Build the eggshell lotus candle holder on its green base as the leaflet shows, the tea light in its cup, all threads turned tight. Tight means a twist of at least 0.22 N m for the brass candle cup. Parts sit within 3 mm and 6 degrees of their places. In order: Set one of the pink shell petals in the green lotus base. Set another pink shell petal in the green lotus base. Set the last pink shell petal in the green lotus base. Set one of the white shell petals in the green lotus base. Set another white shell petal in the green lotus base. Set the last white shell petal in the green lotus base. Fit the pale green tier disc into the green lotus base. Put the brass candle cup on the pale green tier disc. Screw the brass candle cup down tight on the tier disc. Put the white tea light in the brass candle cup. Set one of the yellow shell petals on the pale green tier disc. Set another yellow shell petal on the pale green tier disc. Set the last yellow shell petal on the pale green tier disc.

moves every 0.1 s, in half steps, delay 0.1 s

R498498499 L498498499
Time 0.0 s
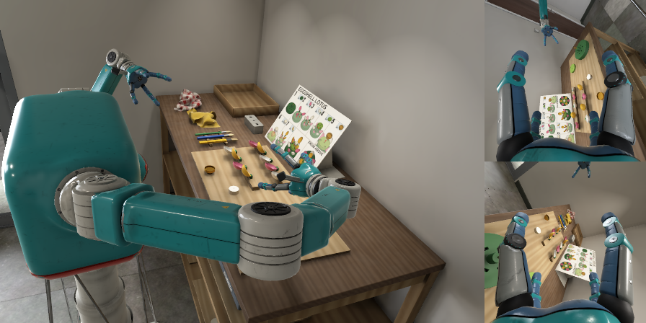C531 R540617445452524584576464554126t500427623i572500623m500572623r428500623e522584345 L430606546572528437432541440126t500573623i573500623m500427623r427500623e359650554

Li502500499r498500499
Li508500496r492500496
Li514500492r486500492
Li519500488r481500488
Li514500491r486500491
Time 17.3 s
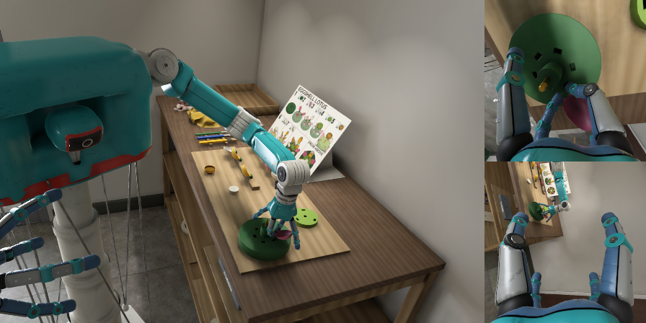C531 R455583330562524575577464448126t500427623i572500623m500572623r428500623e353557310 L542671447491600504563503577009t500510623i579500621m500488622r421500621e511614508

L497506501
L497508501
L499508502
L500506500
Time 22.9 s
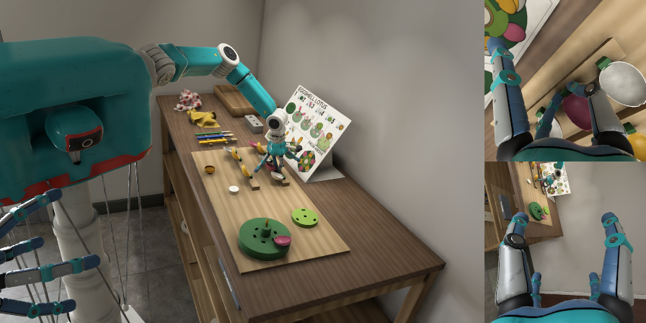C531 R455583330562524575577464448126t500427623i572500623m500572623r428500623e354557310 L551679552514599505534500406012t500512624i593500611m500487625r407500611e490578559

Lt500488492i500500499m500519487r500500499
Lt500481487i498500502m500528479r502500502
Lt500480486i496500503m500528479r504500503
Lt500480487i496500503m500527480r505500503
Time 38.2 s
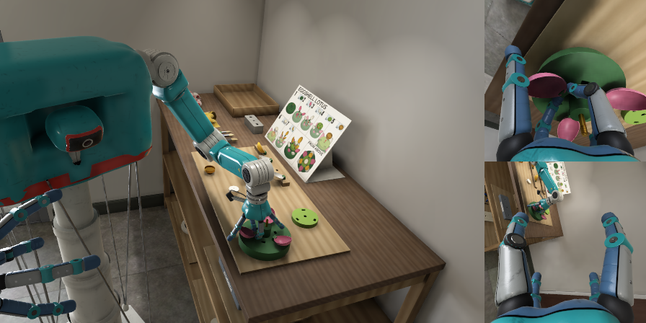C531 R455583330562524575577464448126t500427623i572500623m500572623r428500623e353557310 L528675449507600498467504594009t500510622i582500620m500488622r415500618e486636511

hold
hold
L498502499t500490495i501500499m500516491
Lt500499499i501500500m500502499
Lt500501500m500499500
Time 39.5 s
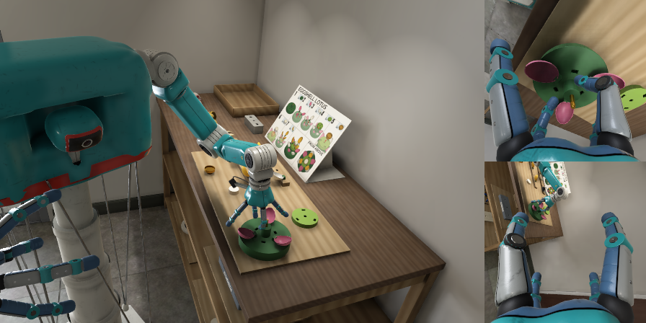C531 R455583329562524575577464448126t500427623i572500623m500572623r428500623e353557310 L529663453507600498475504597039t500527623i592500612m500475623r412500615e489633513

L532472604501588511500r496500497
L534496600503600510500e534400606
L531508591505602510500r496500497e535390590
L526510585508600509500r497500497
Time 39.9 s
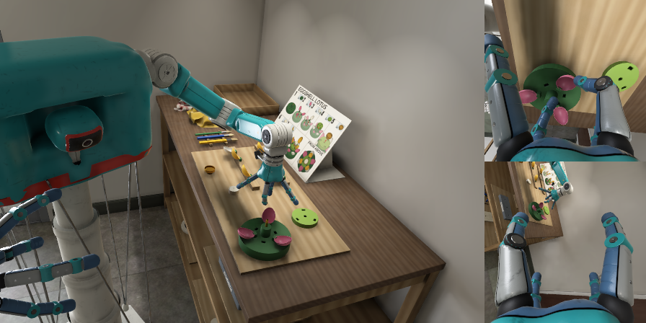C531 R455583330562524575577464448126t500427623i572500623m500572623r428500623e353557310 L536658474498600498540503592038t500526623i596500609m500474623r409500613e496617533

L526510580508600507500r497500497
L524510578511602506500r497500497
L523510575511602504500r498500498
L523512575512602502500r497500498
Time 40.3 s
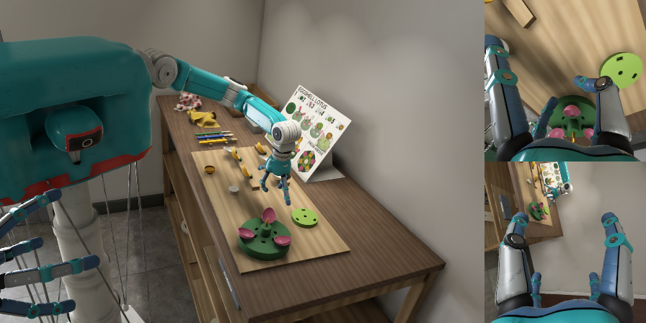C531 R455583330562524575577464448126t500427623i572500623m500572623r428500623e353557310 L542661492495599509592502539038t500526623i596500609m500474623r409500613e500601543

L522510577511602499500
L523510582511602498500e484452535
L524512584510602495500r497500497
L527514589509602492500r497500497
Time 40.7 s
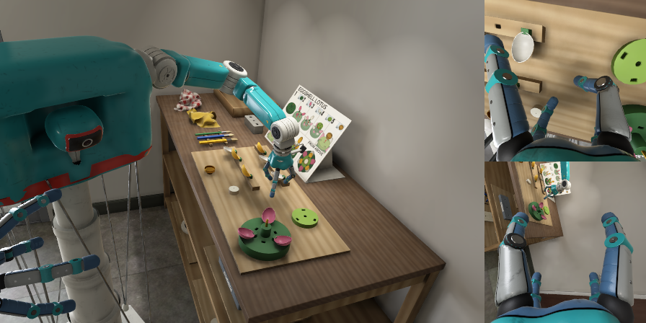C531 R455583330562524575577464448126t500427623i572500623m500572623r428500623e353557310 L547664510506598518593501463038t500526623i596500609m500474623r408500612e498590550

L527514594510600491500r497500497
L527520596507588492500
L527524589504572493500
L516530558502546494500
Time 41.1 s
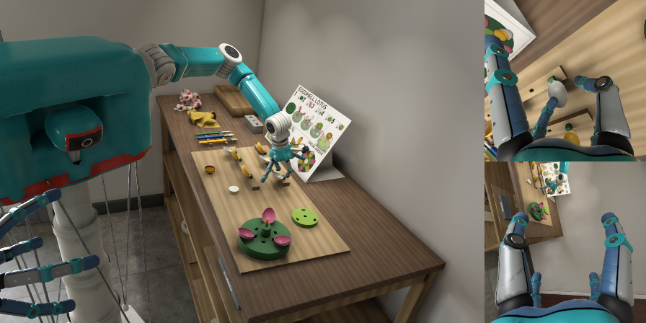C531 R455583330562524575577464448126t500427623i572500623m500572623r428500623e353557310 L554669530523597513547501412038t500526623i596500609m500474623r409500613e493578557

L506532525501520496500
L502522507
hold
hold
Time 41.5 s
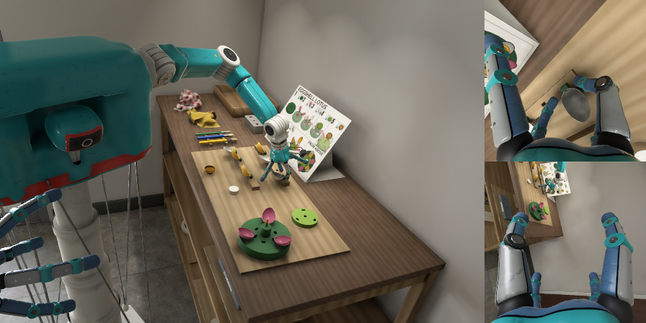C531 R455583330562524575577464448126t500427623i572500623m500572623r428500623e353557310 L556675536527596510533500406038t500526623i596500609m500474623r409500613e491580558

hold
L499498502
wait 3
L499506502t500495500m500505500r495500496
L500514506498500499500
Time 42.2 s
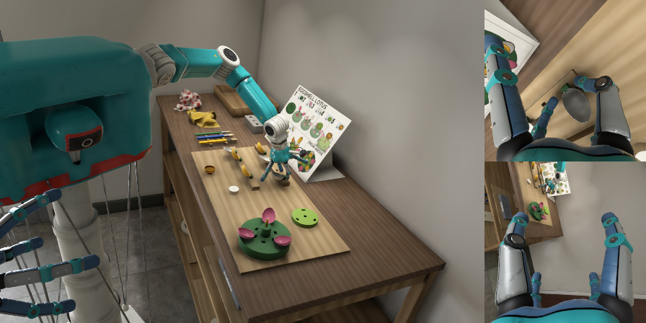C531 R455583330562524575577464448126t500427623i572500623m500572623r428500623e353557310 L556675536527596510534500406038t500526623i596500609m500474623r409500613e490580558

L500516506t500495500m500505500
L503512505t500495500m500505500
L501508504t500495500m500505500
Lt500495500m500505500
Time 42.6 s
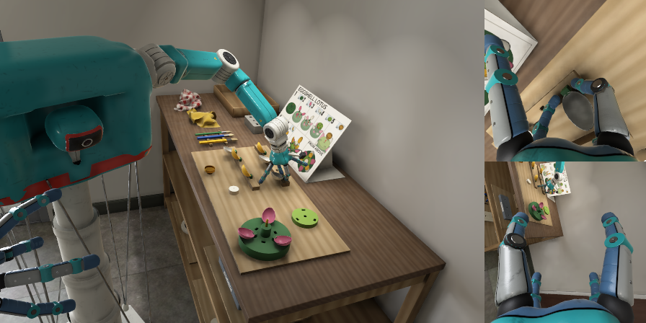C531 R455583330562524575577464448126t500427623i572500623m500572623r428500623e353557310 L556678537527596509534499406027t500520623i596500609m500480623r404500609e490583558

Lt500495500m500505500
L500498500t500495500m500505500
Lt500495500m500505500
Lt500495500m500506500
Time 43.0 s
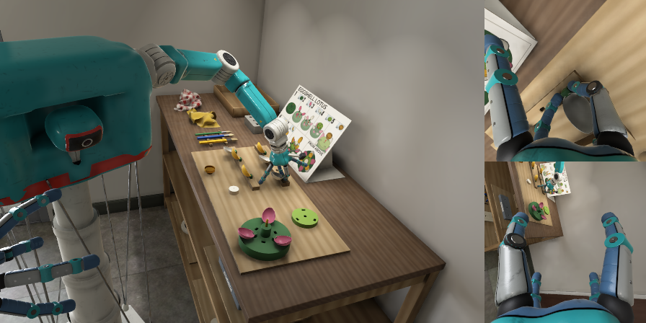C531 R455583330562524575577464448126t500427623i572500623m500572623r428500623e353557310 L556679537527596509534499406015t500514623i596500609m500485623r404500609e490584558

Lt500499499m500502499
L499498502t500492495i499500501m500513493r501500501
Lt500485490i497500503m500522485r503500503
Lt500480487i494500505m500528480r506500505
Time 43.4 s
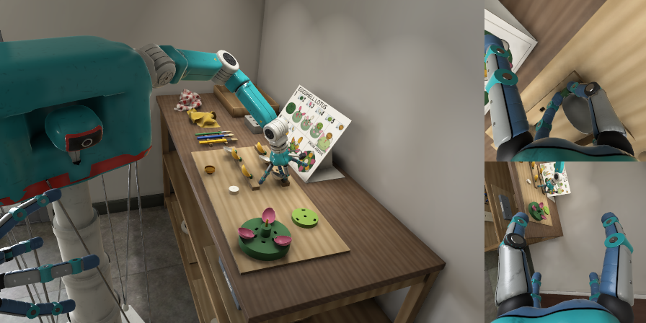C531 R455583330562524575577464448126t500427623i572500623m500572623r428500623e353557310 L556679537527596509534500406011t500512623i596500609m500488623r404500609e490584558

Li494500505m500527481r507500505
L499490502i494500504r506500504
L500482500i495500504r505500504
L498474499i495500504r506500504
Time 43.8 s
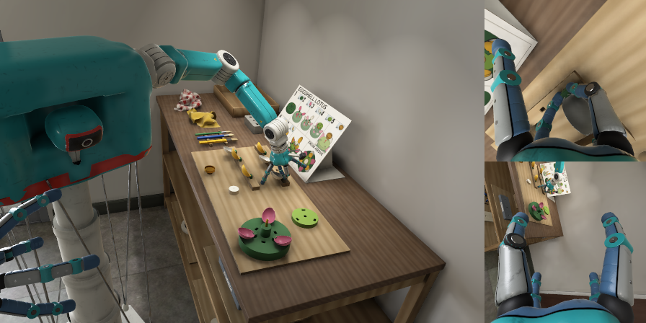C531 R455583330562524575577464448126t500427623i572500623m500572623r428500623e353557310 L557678537527596509534499406009t500511622i589500614m500489623r411500615e490583558

L497468495500496500500t500484490i494500504m500523484
L496462469500480500500t500490494i497500502m500516491r505500503
L491460440499460502500t500492496i498500501m500512493r505500503
L488468416499432502500i499500501
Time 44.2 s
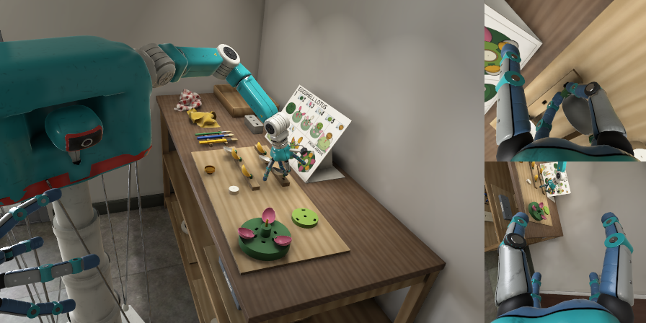C531 R455583330562524575577464448126t500427623i572500623m500572623r428500623e353557310 L556672534526596511540500408009t500511622i584500618m500489623r417500618e491579558

L486480404500408500500t500490495m500514492
L487488407500398500500t500488493m500517490
L490490416499398502500t500486492i501500499m500519489
L488490422499396502500t500484490m500522486e533576433
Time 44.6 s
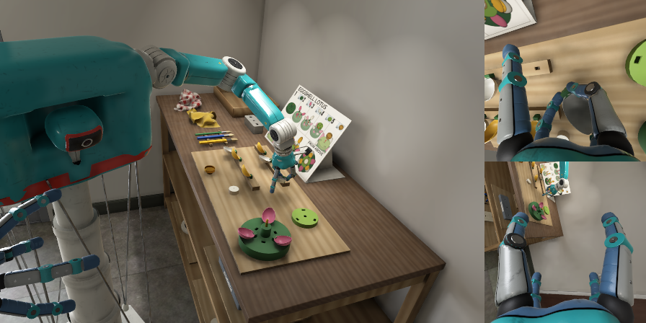C531 R455583330562524575577464448126t500427623i572500623m500572623r428500623e353557310 L553667515514596524586500449010t500512623i583500619m500488623r421500621e498589550

L487490426499396502500t500483489m500524484e527568433
L488490428499398502500t500481488i498500501m500526481e525556432
L490490429499398502500i497500502e529528440
L490490431500398500500i496500502e532500454
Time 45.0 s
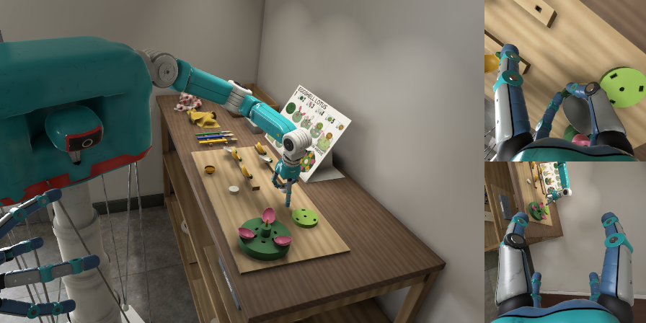C531 R455583330562524575577464448126t500427623i572500623m500572623r428500623e353557310 L550665498492596526597501525009t500511622i583500618m500489622r421500621e504604536

L490488431500398500500e527494463
L488488428500398500500e518506466
L488490424498396499500i498500501e512508472
L486490415498396499500
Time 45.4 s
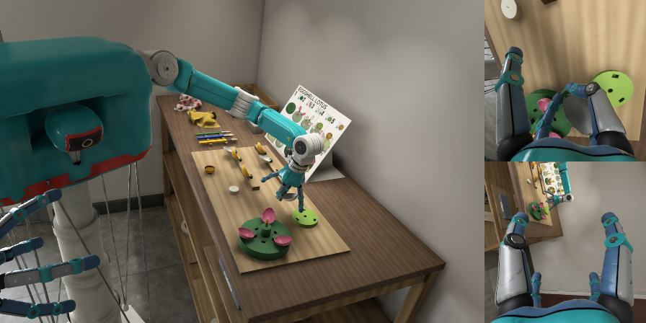C531 R455583330562524575577464448126t500427623i572500623m500572623r428500623e353557310 L548663482476596513551501586009t500511622i579500620m500489622r421500621e510604526

L484490410498400499500
L484504410500420500500
L486520417500442500500
L491532446500468500500
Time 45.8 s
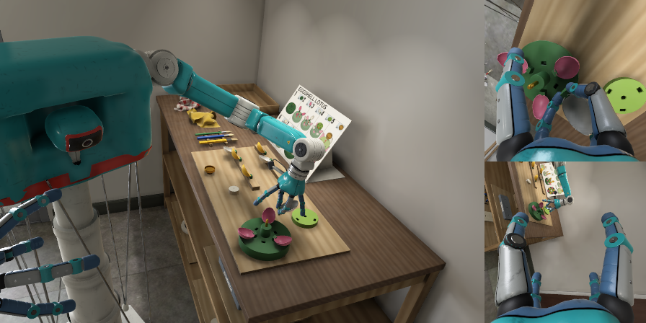C531 R455583330562524575577464448126t500427623i572500623m500572623r428500623e353557310 L545663462474596494482501598009t500511622i578500621m500489622r421500621e510610519

L496536480t500484490i499500500m500523485
L497522497t500490494m500515491
L497506501498500499500t500492496i498500501m500512494
Li498500501
